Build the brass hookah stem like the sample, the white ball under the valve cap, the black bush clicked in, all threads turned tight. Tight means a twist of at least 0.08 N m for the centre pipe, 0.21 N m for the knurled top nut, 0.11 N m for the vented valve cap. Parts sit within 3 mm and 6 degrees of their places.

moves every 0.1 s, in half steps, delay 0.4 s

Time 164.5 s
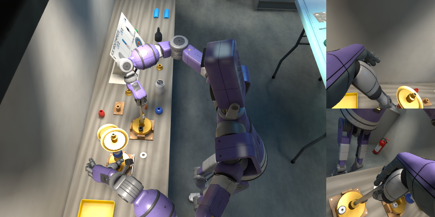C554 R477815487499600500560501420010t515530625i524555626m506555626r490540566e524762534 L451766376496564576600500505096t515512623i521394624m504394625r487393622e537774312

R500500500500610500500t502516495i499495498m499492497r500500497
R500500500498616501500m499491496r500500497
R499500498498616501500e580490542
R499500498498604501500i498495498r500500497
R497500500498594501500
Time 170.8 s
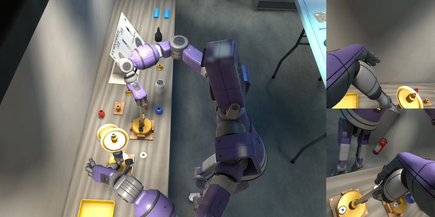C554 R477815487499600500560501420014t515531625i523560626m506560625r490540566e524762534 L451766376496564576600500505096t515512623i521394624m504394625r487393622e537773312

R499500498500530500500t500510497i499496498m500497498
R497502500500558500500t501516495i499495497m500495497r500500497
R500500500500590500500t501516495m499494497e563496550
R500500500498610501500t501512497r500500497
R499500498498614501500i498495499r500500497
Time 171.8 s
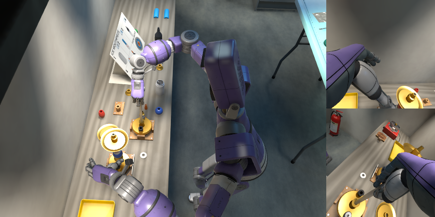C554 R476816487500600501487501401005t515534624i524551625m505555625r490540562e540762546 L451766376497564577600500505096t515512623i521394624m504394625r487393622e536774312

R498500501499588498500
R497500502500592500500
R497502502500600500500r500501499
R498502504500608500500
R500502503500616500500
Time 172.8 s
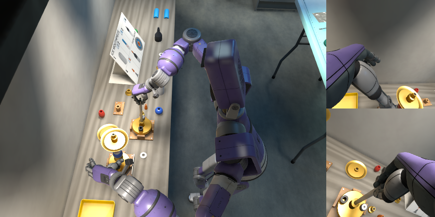C554 R476816487501600500405501531004t516534624i524551625m507556625r490542556e538759544 L451766376496564576600500505096t515512623i521394624m504394625r487393622e537773312

R504502502502606499500t502510497i499497499m499492496r499501499e455430426
R503500500500582500500t503511496m499490495e474448444
R501500502500550500500t505510497i499500500m498490495
R501500502i500501500
hold
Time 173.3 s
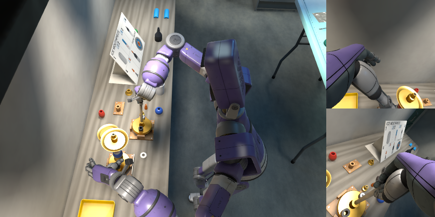C554 R476816487500600499482501598004t514534624i523549624m507556626r490542556e517750525 L451766376497564576600500505096t515512623i521394624m504394625r487393622e536774313

Rt500511497i501500500
Rt499509498i500499500m500493497
Rt499503499i500499500m500498499
Rt500499500i499500500m500501500
Rt500498500i500502500m500501500
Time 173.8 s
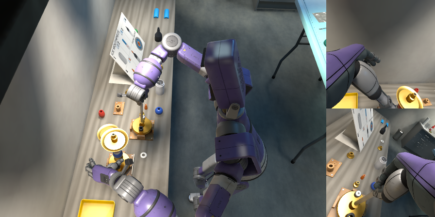C554 R476816488500600499521501598003t517535624i523549624m505556625r489543555e514744518 L451766376497564576600500505096t515512623i521394624m504394625r487393622e537773313

R500500500500494500500t500498500i500503500m500502500
R500502500500460503500t499497500i500504500m500502500e514488515
R500502500499422506500t499494500i501509500m500506500r500499502
R503502500499402508500t498491500i501516500m500508500r500499505
R503500500497394512500t498493500i500517500m501507500e561494569
R501500502492398516500t498498500i500510501r501499505
R501500502485396519500t499503500i500502501r501499505e608540604
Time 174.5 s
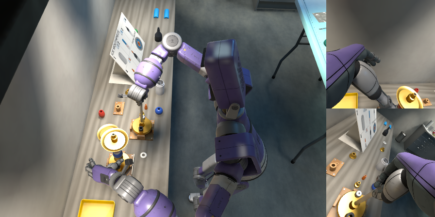C554 R476816488499600499510501600009t518532624i523552624m505558625r489543555e515743519 L451766376497564576600500505096t515512623i521394624m504394625r487393622e537773312

R501500504477400520500i500498501r500499505
R500502507473402518500r500499504e640578594
R499504506471416512500
R498502507470428508500i500499500
R496500505471436505500
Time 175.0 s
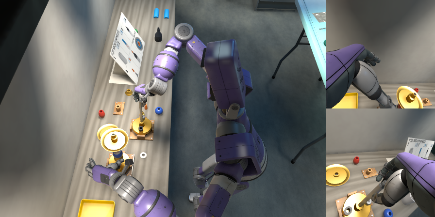C554 R476816487492599490429501570028t515525624i523569625m506566625r490541562e532744537 L451766376497564577600500505096t515512623i521394624m504394625r487393622e537774312

R493500508471444502500
R490500507472448499500e504520502
R491502505473452498500e489526499
R492504503472450494500e465532491
R491504502467440487500e437540480
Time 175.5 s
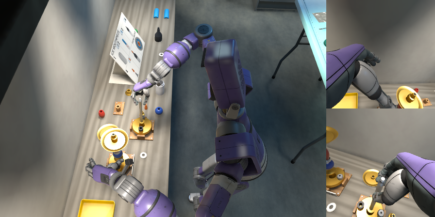C554 R476817487500593463400502505024t515527624i523566626m506567625r490540566e557758552 L451766376496564577600500505096t515512623i521394624m504394625r487393622e537773312

R490502500462432484500e412544467
R492500496469448489500
hold
hold
hold
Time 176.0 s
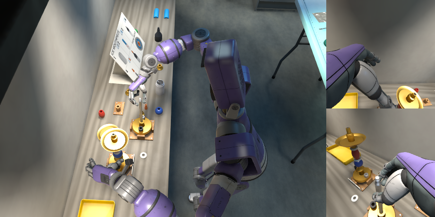C554 R475817488527580447409503459024t515527624i523566626m506567625r490540566e552764551 L451766376496564576600500505096t515512623i521394624m504394625r487393622e537774312

hold
R498500501500500500500
Rt500504500i500495500m500495500
Rt500505500i500494500
Ri500494500m500494500
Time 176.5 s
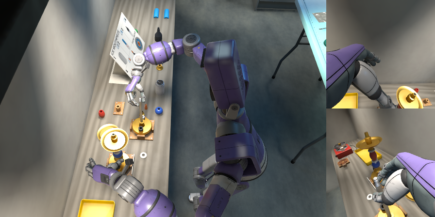C554 R475816487543571444421500439024t515527624i523566626m506567625r490540566e542769547 L451766376496564576600500505096t515512623i521394624m504394625r487393622e536774312

Rt500504500i500494500m500494500
Rt500504500i500494500m500494500
Rt500502500i500494500m500494500
Rt500499500i500493500m500499500
Rt501516495i498492497m499492496r500500499
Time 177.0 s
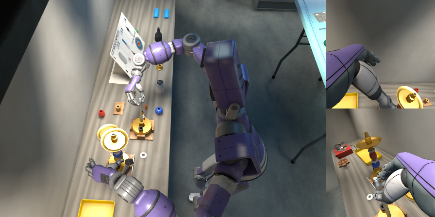C554 R475816487543571444421500439015t515531624i523561626m506562626r490540566e542769547 L451766376496564576600500505096t515512623i521394624m504394625r487393622e536774312

Rt504536483i496483491m499483490r500500497
Rt508550468i494476485m498476484
Rt508549467i495475485m497476484r500500497
R500498500t507548469i495477487m495477486r500500497
Rt507546471i495478488
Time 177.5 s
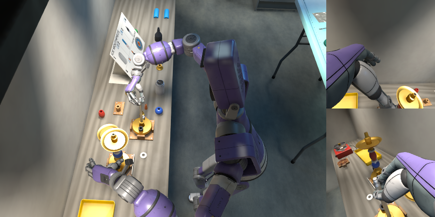C554 R475816487543571444421500439009t515532625i524554627m506557626r490540566e542769547 L451766376496564576600500505096t515512623i521394624m504394625r487393622e536774312

Rt508547469i495477487m498475485r500500497
R501500502500506500500r500501497
R502500503499524498500
R504500505499542498500
R506500505500554500500r500501498
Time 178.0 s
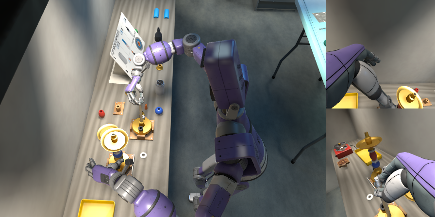C554 R475816487543571444421500439005t515536624i523553625m506556625r490540561e542769547 L451766376496564576600500505096t515512623i521394624m504394625r487393622e536774312

R506502505502558499500
R506502505500558497500
R506502505499558498500m498473483r500501499
R505504504498548501500
R504504502500540500500
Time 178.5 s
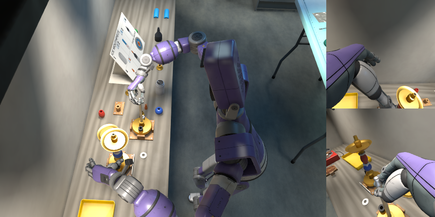C554 R475816488528571436408500461004t515536623i524553625m506557625r490542558e552768551 L451766376497564577600500505096t515512623i521394624m504394625r487393622e536774312

R504504502499538498500
R504504502499538498500i494476486m498471481
R504504502500536500500t513544471
R502504503500530500500
R500502503
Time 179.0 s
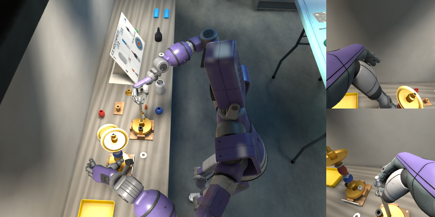C554 R476816488497571430400500504004t512538623i524554625m506559626r490543556e566766554 L451766376497564577600500505096t515512623i521394624m504394625r487393622e536774312

R498502504
hold
Rt514544471i495477487m497469480
Rt507525489i497488495m499483492
Rt499500500i500499500m500499500
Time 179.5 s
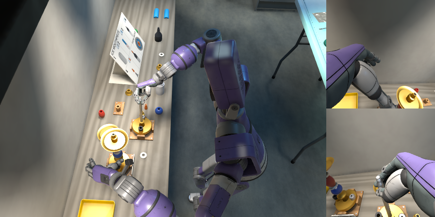C554 R476816488480571433404500529003t511538622i523553624m507560626r490543556e570766555 L451766376497564577600500505096t515512623i521394624m504394625r487393622e536774312

Rt500499500i500501500m499501500
Rt500499500i500501500m499501500
R500502503500494500500t500499499i500501499m499502499
R497502502500480500500t500499499i500502499m500503499
R494502502500468500500t501493500i500510499m500508499r500499504
R494500502500464500500t503492501i500512500m500505500r500498506
R496498501500464500500t503493502i500511500r500497507
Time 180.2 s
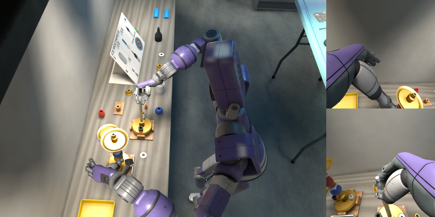C554 R476816488480571433404501529009t512534623i523555625m507561626r490543556e570766555 L451766376496564576600500505096t515512623i521394624m504394625r487393622e536774312

R496498498500464500500t502498501i500504501m500499500r500499505
R495500496500454500500i500499501r500499504
R492500496500438500500r500500503e442518487
R491498495498426501500
R490498493498414501500
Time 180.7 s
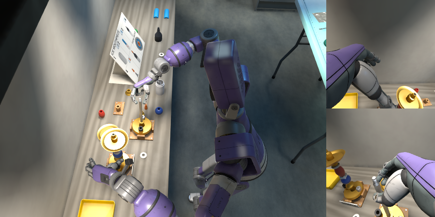C554 R476817488499571430400501502027t514526624i524568625m507567626r490540562e566766554 L451766376496564576600500505096t515512623i521394624m504394625r487393622e536774312

R490498490498404501500
R493498490498428501500
R498500494500466500500
hold
hold
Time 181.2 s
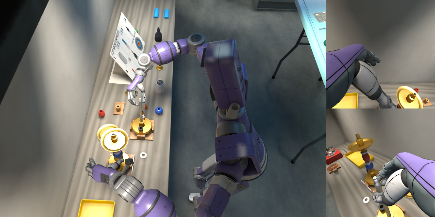C554 R475816488539571442417500444025t515527624i524566626m507566626r490540566e549770549 L451766376496564576600500505096t515512623i521394624m504394625r487393622e537774312

R501500502
hold
hold
R498502501
hold
